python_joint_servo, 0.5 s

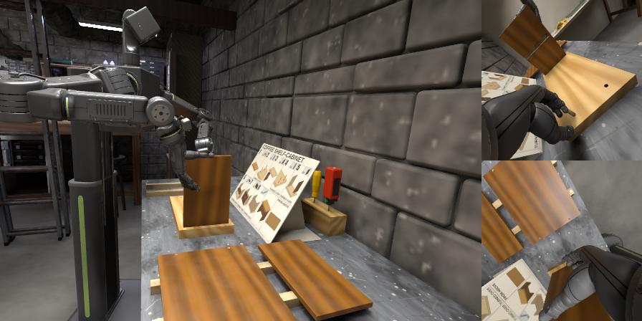R joints 114 114 -122 130 -96 62 -14, 379 -382 230, 77 48 -42, -36 -22 -91, 81, tips 13 -10 103, 18 89 104, 3 90 105, -11 90 102, -24 88 86. L joints 65 41 -108 119 40 -32 22, 345 16 65, 1 -5 -100, -26 96 -6, 22, tips 13 -21 104, 20 -56 105, 5 -57 105, -8 -34 56, -18 -33 50. Torso joints 780. Base. Camera 444 -1114 406, 5 98 -19, 100 -4 5
right.servo_j([1.993, 1.982, -2.122, 2.267, -1.683, 1.075, -0.251])
right.gripper.move(0.081)
right.move_thumb(0.013, -0.010, 0.103)
right.move_index(0.018, 0.089, 0.104)
right.move_middle(0.003, 0.090, 0.105)
right.move_ring(-0.011, 0.090, 0.102)
right.move_little(-0.024, 0.088, 0.086)
left.servo_j([1.132, 0.721, -1.888, 2.082, 0.695, -0.567, 0.383])
left.gripper.move(0.022)
left.move_thumb(0.013, -0.021, 0.104)
left.move_index(0.020, -0.056, 0.105)
left.move_middle(0.005, -0.057, 0.105)
left.move_ring(-0.008, -0.034, 0.056)
left.move_little(-0.018, -0.033, 0.050)
torso.move(0.780)
base.move(0.000, 0.000, 0.000)

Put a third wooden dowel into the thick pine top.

right.servo_j([1.993, 1.976, -2.124, 2.264, -1.682, 1.074, -0.249])
left.servo_j([1.100, 0.704, -1.896, 2.031, 0.681, -0.539, 0.371])
left.gripper.move(0.023)
left.move_thumb(0.013, -0.022, 0.104)
left.move_index(0.020, -0.057, 0.106)
left.move_little(-0.017, -0.033, 0.050)
